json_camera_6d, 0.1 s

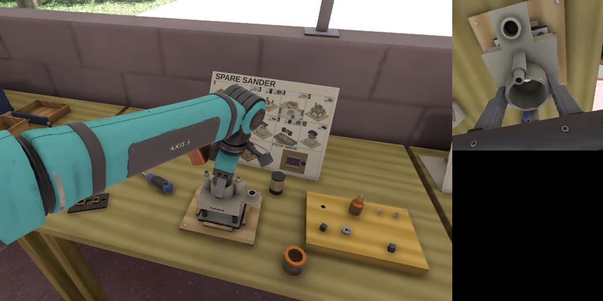R -9 85 679, -18 76 63, -25 58 -77, 59. Camera 1434, 1 -80 -60
{"arm": {"position": [-0.009, 0.085, 0.679], "rotation": [0.952, 0.292, -0.087, -0.250, 0.583, -0.773], "gripper": 0.059}}

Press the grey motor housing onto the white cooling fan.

{"arm": {"position": [-0.008, 0.085, 0.680], "rotation": [0.952, 0.292, -0.088, -0.251, 0.583, -0.773], "gripper": 0.049}}
